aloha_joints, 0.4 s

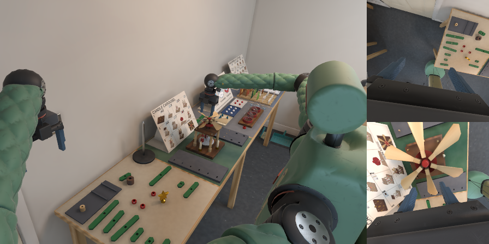R joints 101 81 -108 100 -90 80 -70, 691 -647 297, 4 0 -100, -100 1 -4, 58. L joints 110 59 -91 103 104 -103 45, 742 362 574, 0 0 -100, 0 -100 0, 110. Torso joints 770. Base. Camera 129 680 1051, 41 -76 -50, -86 -51 6
[1.923, 1.022, -1.596, 1.791, 1.809, -1.795, 0.793, 1.00, 1.767, 1.407, -1.884, 1.743, -1.576, 1.404, -1.225, 0.52, 0.770, 0.000, 0.000, 0.000]

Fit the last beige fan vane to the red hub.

[1.924, 1.021, -1.596, 1.791, 1.809, -1.795, 0.795, 1.00, 1.787, 1.399, -1.850, 1.779, -1.563, 1.458, -1.186, 0.55, 0.770, 0.000, 0.000, 0.000]
